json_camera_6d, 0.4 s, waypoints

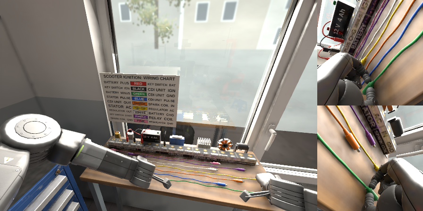R 444 365 513, 44 83 35, 17 -46 87, 1, tips 17 34 106, 18 57 107, 7 43 66, -9 40 58, -21 41 53. L -106 327 594, -43 77 48, -16 46 -87, 1, tips 17 -35 105, 19 -57 107, 7 -43 66, -10 -40 59, -21 -40 54. Base. Camera 548, 0 -90 -43
{"right": {"position": [0.444, 0.365, 0.513], "rotation": [-0.883, 0.325, 0.339, 0.165, -0.461, 0.872], "gripper": 0.001, "thumb": [0.017, 0.034, 0.106], "index": [0.018, 0.057, 0.107], "middle": [0.007, 0.043, 0.066], "ring": [-0.009, 0.040, 0.058], "little": [-0.021, 0.041, 0.053]}, "left": {"position": [-0.106, 0.327, 0.594], "rotation": [0.889, 0.451, 0.077, -0.157, 0.459, -0.875], "gripper": 0.001, "thumb": [0.017, -0.035, 0.105], "index": [0.019, -0.057, 0.107], "middle": [0.007, -0.043, 0.066], "ring": [-0.010, -0.040, 0.059], "little": [-0.021, -0.040, 0.054]}, "base": [0.000, 0.000, 0.000]}

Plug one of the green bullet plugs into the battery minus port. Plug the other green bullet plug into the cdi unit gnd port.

{"right": {"position": [0.441, 0.346, 0.504], "rotation": [-0.886, 0.322, 0.335, 0.167, -0.452, 0.876], "gripper": 0.000, "thumb": [0.018, 0.039, 0.104], "index": [0.019, 0.052, 0.105], "middle": [0.007, 0.044, 0.063], "ring": [-0.009, 0.041, 0.057], "little": [-0.021, 0.041, 0.052]}, "left": {"position": [-0.100, 0.299, 0.582], "rotation": [0.888, 0.455, 0.067, -0.167, 0.455, -0.875], "gripper": 0.000, "thumb": [0.018, -0.040, 0.104], "index": [0.019, -0.051, 0.105], "middle": [0.007, -0.044, 0.063], "ring": [-0.010, -0.041, 0.057], "little": [-0.021, -0.041, 0.051]}, "base": [0.000, 0.000, 0.000]}
